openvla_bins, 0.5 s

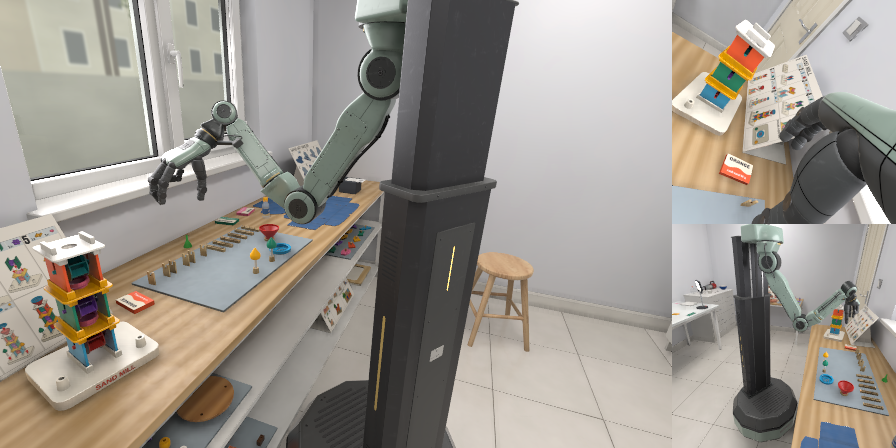R -434 -78 1018, -20 93 32, -68 11 -73, 95, tips 19 -1 149, 31 113 150, 8 113 150, -13 48 80. Base. Camera 595, 4 -94 -35

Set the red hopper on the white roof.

160 119 219 133 139 131 210 128 128 128 128 128 128 128 128 128 128 128 128 128 128 128
